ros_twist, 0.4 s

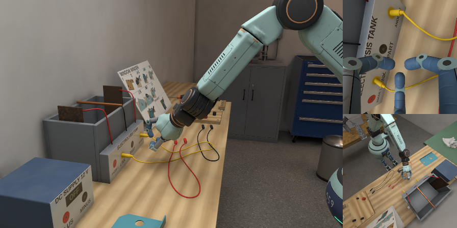R 627 -150 80, 57 -46 -68, -60 34 -73, 19, tips 0 -18 133, 15 8 132, -16 9 132. Camera 516 731 470, 5 -95 -31, -100 -6 1

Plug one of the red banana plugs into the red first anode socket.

twist: {linear: {x: -0.120, y: -0.211, z: -0.017}, angular: {x: 0.39, y: 0.03, z: -1.34}}
gripper: {position: 0.019}
thumb: {thumb_x: 0.000, thumb_y: 0.000, thumb_z: 0.000}
index: {index_x: 0.000, index_y: 0.000, index_z: 0.000}
middle: {middle_x: 0.000, middle_y: 0.000, middle_z: 0.000}
